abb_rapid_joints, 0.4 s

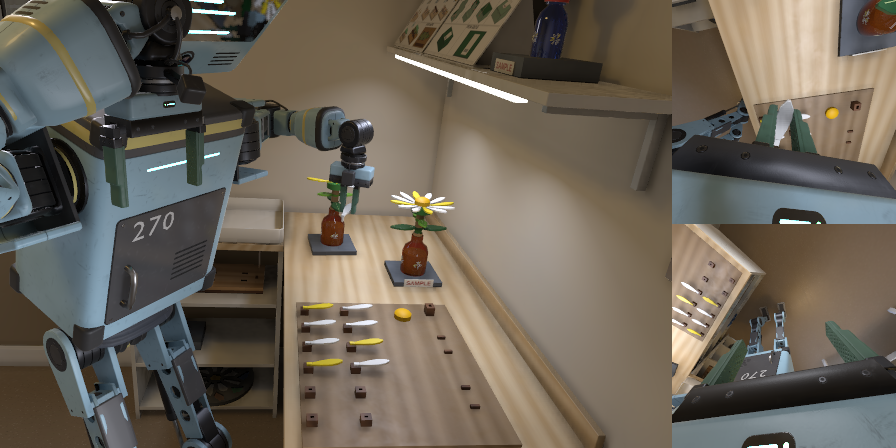R joints 129 46 -65 118 128 -116 86, 303 -206 519, 0 0 -100, 0 -100 0, 110. L joints 111 123 -92 130 90 -94 111, 179 538 258, -2 -1 -100, 97 25 -2, 19. Torso joints 483. Base. Camera 816 -643 733, -46 81 -36, 85 52 7
T_ROB_R: MoveAbsJ [129.0,45.7,-64.8,118.4,127.8,-115.9,85.5], vmax, fine, tool0;
T_ROB_R: g_MoveTo 110.0;
T_ROB_L: MoveAbsJ [110.6,123.5,-92.3,130.3,89.6,-94.1,111.3], vmax, fine, tool0;
T_ROB_L: g_MoveTo 19.3;
Set_torso [482.9];
Set_base [0.0,0.0,0.0];

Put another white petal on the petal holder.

T_ROB_R: MoveAbsJ [128.7,45.8,-64.9,118.4,127.6,-115.8,85.4], vmax, fine, tool0;
T_ROB_L: MoveAbsJ [109.6,131.9,-86.5,116.0,90.0,-98.4,105.2], vmax, fine, tool0;
T_ROB_L: g_MoveTo 9.3;
Set_torso [484.1];
Set_base [0.1,0.0,0.0];
